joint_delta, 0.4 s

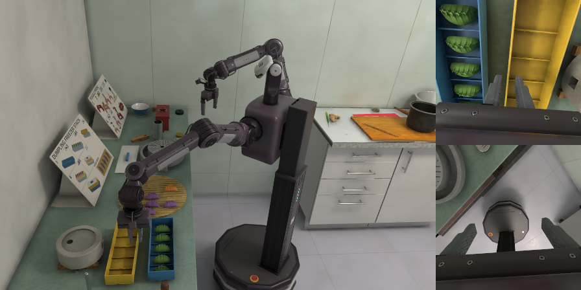R joints 162 7 -143 108 -31 58 -173, 439 -62 244, 0 0 -100, 0 -100 0, 110. L joints -5 117 -56 58 -46 53 15, 190 793 84, -1 -1 -100, 79 62 -1, 22. Torso joints 645. Base. Camera -536 1470 1055, 44 -75 -50, -84 -54 6

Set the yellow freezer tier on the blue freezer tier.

L521493490508504481502500 B500500500
